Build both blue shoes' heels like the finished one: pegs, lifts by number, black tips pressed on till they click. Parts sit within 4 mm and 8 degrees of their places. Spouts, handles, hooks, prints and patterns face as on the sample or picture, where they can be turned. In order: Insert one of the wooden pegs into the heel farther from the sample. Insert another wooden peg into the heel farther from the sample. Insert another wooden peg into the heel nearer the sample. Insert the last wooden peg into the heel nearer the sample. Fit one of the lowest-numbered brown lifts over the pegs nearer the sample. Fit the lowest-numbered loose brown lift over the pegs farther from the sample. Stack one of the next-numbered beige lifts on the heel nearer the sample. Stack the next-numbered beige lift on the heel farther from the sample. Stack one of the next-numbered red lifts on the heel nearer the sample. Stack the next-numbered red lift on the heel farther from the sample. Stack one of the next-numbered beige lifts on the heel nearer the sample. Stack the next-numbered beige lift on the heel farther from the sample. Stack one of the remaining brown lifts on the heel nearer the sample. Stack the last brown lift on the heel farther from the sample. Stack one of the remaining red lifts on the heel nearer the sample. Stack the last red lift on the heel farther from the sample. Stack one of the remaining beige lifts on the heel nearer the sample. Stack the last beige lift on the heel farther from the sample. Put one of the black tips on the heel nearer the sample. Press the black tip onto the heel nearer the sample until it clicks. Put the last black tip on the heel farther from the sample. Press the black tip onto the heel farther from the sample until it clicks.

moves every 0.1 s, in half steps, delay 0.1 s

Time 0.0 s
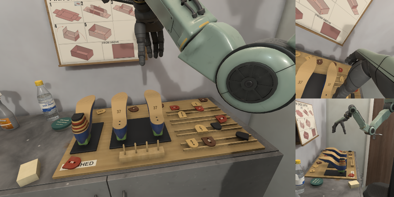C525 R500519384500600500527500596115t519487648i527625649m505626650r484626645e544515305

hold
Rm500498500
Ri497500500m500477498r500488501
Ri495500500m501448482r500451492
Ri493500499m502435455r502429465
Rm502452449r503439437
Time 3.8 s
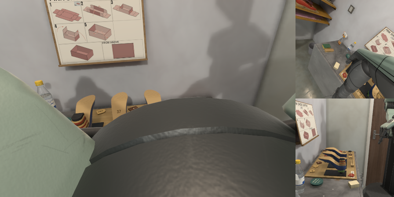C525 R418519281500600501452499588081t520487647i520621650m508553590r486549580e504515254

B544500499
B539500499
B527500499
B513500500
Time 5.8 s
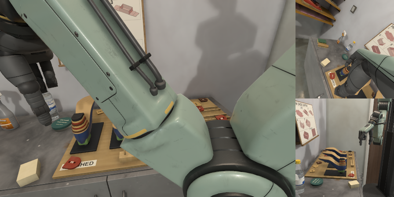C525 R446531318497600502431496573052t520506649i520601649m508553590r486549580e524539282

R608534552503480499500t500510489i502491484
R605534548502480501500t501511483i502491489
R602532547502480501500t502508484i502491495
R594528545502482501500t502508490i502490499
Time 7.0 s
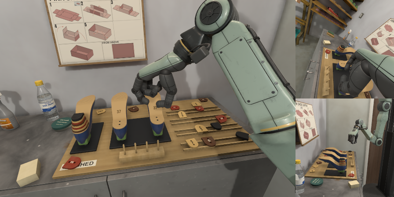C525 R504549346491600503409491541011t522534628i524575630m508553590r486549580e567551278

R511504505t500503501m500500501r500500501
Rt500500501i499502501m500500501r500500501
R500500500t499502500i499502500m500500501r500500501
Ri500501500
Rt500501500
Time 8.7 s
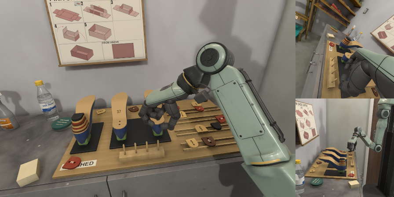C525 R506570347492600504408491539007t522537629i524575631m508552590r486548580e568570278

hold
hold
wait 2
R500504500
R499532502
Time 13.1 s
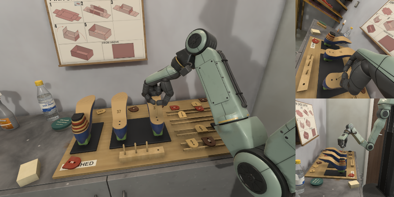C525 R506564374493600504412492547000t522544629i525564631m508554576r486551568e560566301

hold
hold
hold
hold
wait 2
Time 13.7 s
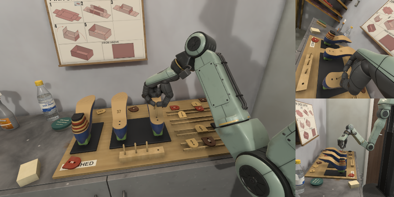C525 R506565374493600504412491547000t522544629i525564631m508554576r486551568e561566300

R501502498501500503500
R501504498502500505500
R501504498
R500504500
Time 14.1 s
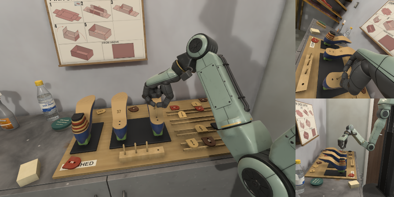C525 R506565374491599505412489547000t522544629i525564631m508554576r486551568e561567299

R500506500
R500508500
R500506500
R500506500
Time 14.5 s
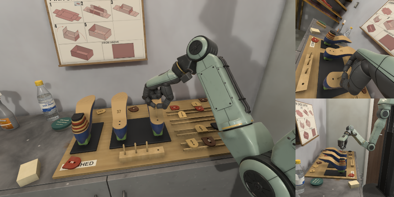C525 R506567374490599505412489547000t522544628i525564631m508554576r486551568e562567298

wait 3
R500500500t501502499i500498499
Rt500500501i500499500
R500498500t500499500i500501500
R500496500
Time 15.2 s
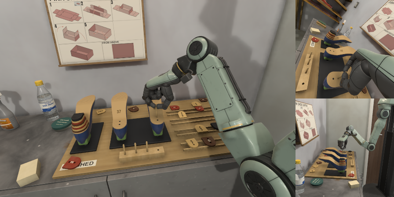C525 R506567374490599505412489547000t522544628i525565631m508554576r486551568e562567297

R500488500t500499499i500501499
R500480500t500499500i500501500
R502474501t500495500i499506500m500500501r500499501
R501472503t500496500i499507500m500499506r500498506
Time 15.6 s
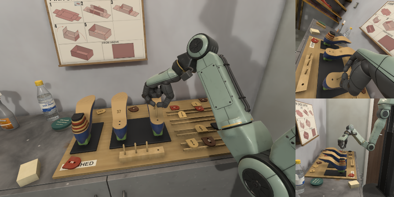C525 R506565374490599505412489547000t522543628i525566630m508554576r486551568e561566299

R501482503t500498500m500500507r500497508
Rm500500507r500498508
R500498500m500500507r500499506
Rm500500503r500500504
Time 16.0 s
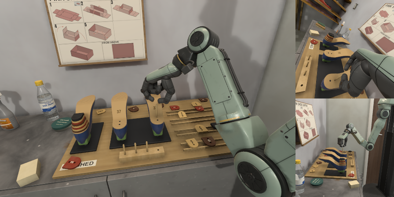C525 R506561374490599505412489547005t522539628i524573630m508554583r486548575e561566302

Rm500500503
Rm500500502
Rm500499503
hold
Rt500501500i500498500
Rt500505500i500495500
hold
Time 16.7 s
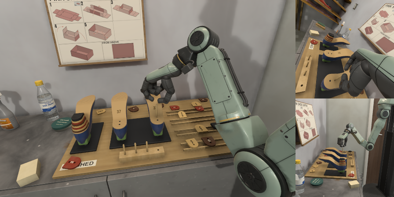C525 R506561374490599505412489547004t522540628i524573631m508553589r486548579e561565302

Ri501495500
Rt501503500i501495500
Ri501495500
Rt500503500i500496500
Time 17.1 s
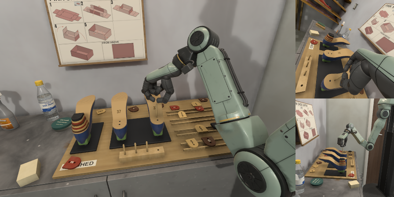C525 R506561374490599505412489547000t522544628i525567631m508553589r486548579e561565302

Rt500504500
R500502500t500504500
R499510506t500500499i500498499
R500516513t501501498i501496498m500500498r500500498
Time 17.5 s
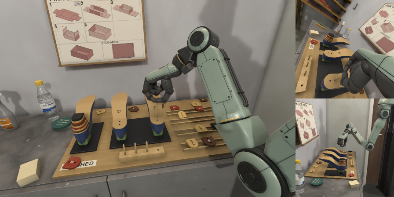C525 R506561374490599505412489547000t522548629i525564631m508553589r486548579e561566302

R499516511m500500496r500500497
R500512504t500502499r500500496
R501510498i500498499m500500496r500500497
R500514496m500500497r500501497
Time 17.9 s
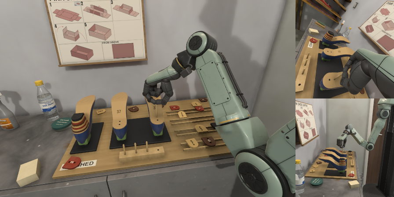C525 R506564376490599505412489547000t523547628i525562630m508553586r486548576e561566301

R501518494
R501520494
R501522494t501502500
R500526496t501504499i501494497m500500499r500500499
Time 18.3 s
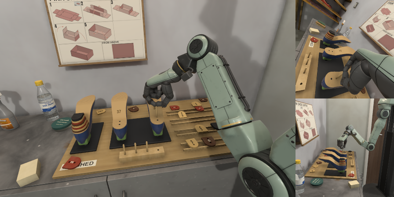C525 R506566375490599506412489547000t522548626i525563630m508553583r486549574e562566299

R500526496t501506498i502492496m500500497r500501497
R501524494i502493496m500500496
R502524496i502492496r500501497
Rm500500497r500501497
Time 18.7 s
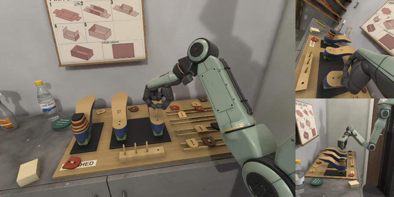C525 R506568374490599506412488547000t522549625i526563630m508553580r486550571e562567297

Rm500501497
R499522497r500501498
R499520497t500506500i499491496
R499506497t500501502i498494497m500500502r500499502
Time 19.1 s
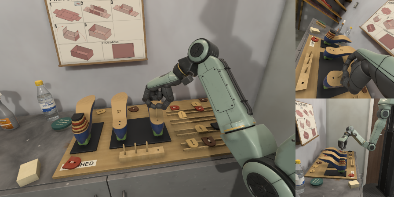C525 R507568374490599506412488547000t523550624i528563630m508554577r486551568e562567297

R501490498t500494503i498503499m500499508r500499506
R500474500t500488503i498511500m500499509r500497511
R499462497t500488503i498513501r500497508
R497470488t500493501r500499506
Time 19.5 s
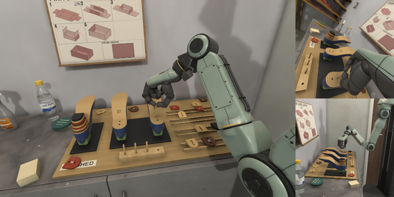C525 R506565374490599505412489547000t522545627i525566630m508553583r486550574e562567299

R491490476t500497500m500500503
R482516459499498497500
R477538441499494497500m500500503
R474554428500494500500
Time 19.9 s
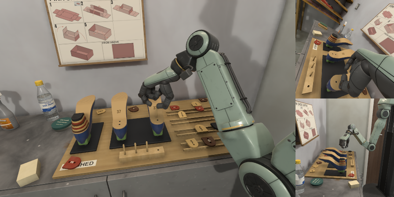C525 R504564367491599505412490546007t522538628i524575631m508552588r486549580e561567297

R472562423500494500500
R474562431498494499500
R479560444498494499500
R485554460500494500500
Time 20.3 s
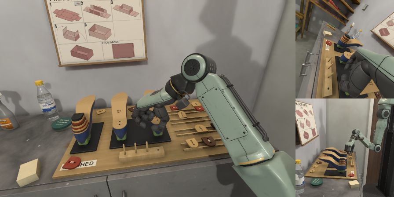C525 R498578351492600504410491542008t522537628i524575631m508553589r486549580e566570280

R490546473500496500500
R493534486
R498524495
hold
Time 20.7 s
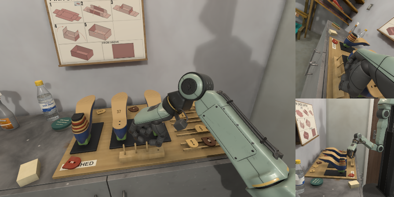C525 R496587346492600504409491540008t522537628i524575631m508553589r486549580e570571272

R500502500
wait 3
Rt500503500i500496500
Rt500505500i501495500
Ri501495500
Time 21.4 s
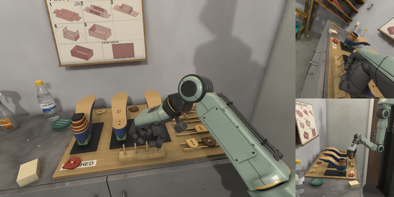C525 R496588346492600504409491540005t522539628i524574631m508553589r486549580e571571271

Ri501495500
Rt500502501i500495500
Rt500502500i500495500
Rt500503500i500495500
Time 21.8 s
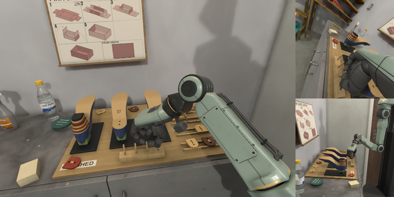C525 R496588346492600504409491540000t522542629i525567631m508553589r486549580e571571271

Rt500504500
Rt500501499i500498499
Rt501503498i501497497m500500497r500500497
R500496500t501503497i501496496m500500496
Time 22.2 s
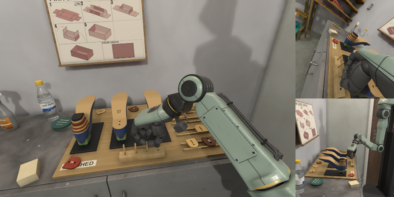C525 R496587346492600504409491540000t522544629i525565632m508553589r486549580e571571271

R500490500t501505498i501495498r500500496
R500480500m500500496r500500497
R500470500m500500496r500500497
R500456500m500500496r500500497
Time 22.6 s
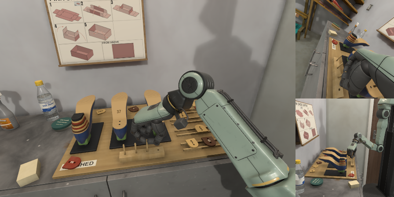C525 R496584346492600504409491540000t522544628i525564631m508553584r486549575e570571272

R501438503m500500496r500501497
R508436517498502499500
R517446539498504499500i501496497m500500496r500501497
R527456561500506500500
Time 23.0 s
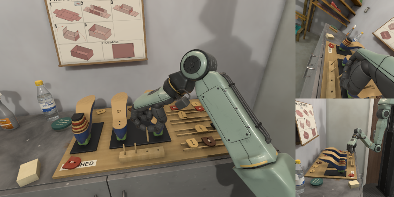C525 R497572349492600504409491541000t522544629i525564631m508553579r486550572e566570279

R536462576500508500500m500501497r500501497
R536468574498510499500
R529478562498508499500
R520492542r500501499
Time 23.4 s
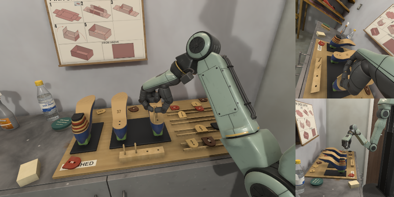C525 R504564362492600504411491546000t522544629i525564630m508554576r486551569e562568293

R511508523
R505512509
R503508503
hold
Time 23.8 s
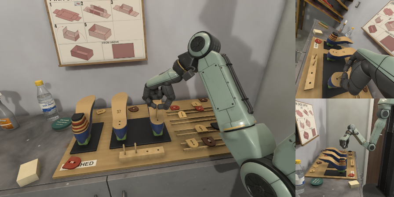C525 R507565369492600503412492547000t522544629i525564630m508554576r486552568e562567297

hold
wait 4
R500502500
hold
R500504500
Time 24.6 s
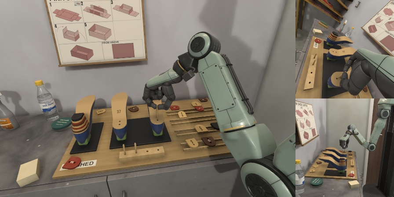C525 R507565369492600504412492547000t522544629i525564630m508554576r486552568e562567296

R500504500
R500506500
R500506500
R500506500
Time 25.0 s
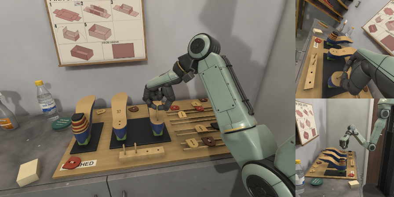C525 R507566369492600504412491547000t522544629i525564630m508554576r486552568e562567296

R500506500
hold
R500502500
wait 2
Rt500502499i500498499
